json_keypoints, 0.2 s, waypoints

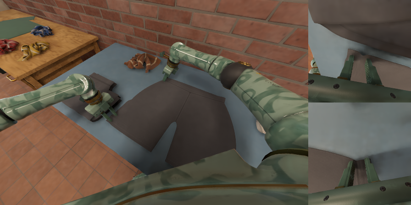R 665 -233 17, 17 18 -97, 71 -70 -1, 26. L 457 130 17, -25 -24 -94, 70 -71 -1, 28. Base. Head -15 55. Camera 162 -19 498, 55 -15 -82, -26 -97 0
{"right": {"points": [644.2, -254.8, 133.3, 648.5, -216.8, 17.3, 681.1, -248.9, 17.0]}, "left": {"points": [487.3, 158.7, 129.5, 473.6, 112.5, 17.1, 440.1, 146.5, 17.3]}, "base": [0.0, 0.0, 0.000], "head": [-0.260, 0.960]}

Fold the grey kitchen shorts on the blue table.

{"right": {"points": [643.8, -255.0, 132.6, 649.4, -217.4, 16.7, 680.4, -248.1, 16.4]}, "left": {"points": [487.1, 159.5, 128.6, 473.4, 113.2, 16.3, 440.0, 146.7, 16.5]}, "base": [0.1, 0.1, -0.001], "head": [-0.250, 0.959]}
